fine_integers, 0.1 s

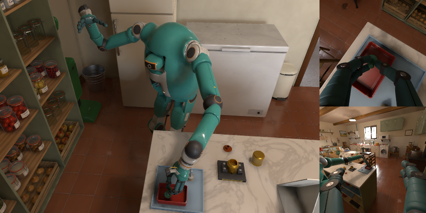R 383 -231 514, 34 94 -7, 94 -34 1, 126, tips 0 -75 146, 12 74 147, -12 74 147. L 574 584 70, 41 -15 -90, -33 -94 0, 7, tips 0 13 145, 12 -11 146, -12 -13 146. Base. Camera 1023 1030 1047, -52 -58 -63, -74 68 -2
38264,-23069,51361,-15131,-10799,-14247,12610,0,-7489,14558,1151,7362,14674,-1152,7362,14674,57421,58391,6974,29450,-4941,6797,721,0,1264,14525,1151,-1080,14636,-1151,-1253,14634,0,0,0

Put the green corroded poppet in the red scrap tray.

38267,-23073,51350,-15134,-10801,-14244,12610,0,-7487,14560,1151,7360,14675,-1151,7360,14675,57415,58393,6993,29451,-4942,6797,2708,0,2218,14539,1151,-2176,14646,-1152,-2146,14639,-4,0,-1
